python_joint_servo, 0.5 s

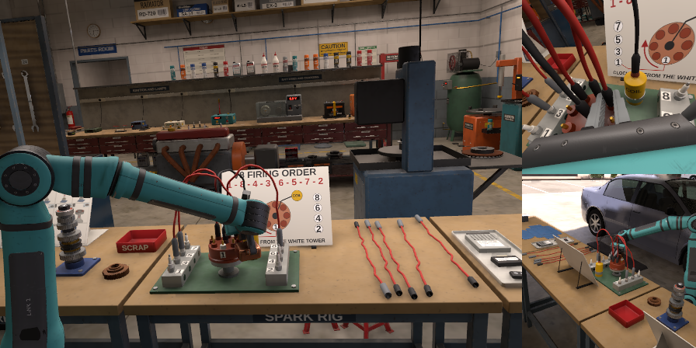R joints 47 1 114 66 77 68, 601 -293 143, 67 58 -46, 65 -76 0, 15. Base. Camera -482 -851 598, 90 38 -22, 37 -92 -7
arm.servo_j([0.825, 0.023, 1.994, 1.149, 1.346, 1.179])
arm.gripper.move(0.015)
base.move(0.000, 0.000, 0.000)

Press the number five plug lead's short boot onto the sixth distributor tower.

arm.servo_j([0.826, 0.024, 1.988, 1.144, 1.356, 1.181])
arm.gripper.move(0.030)
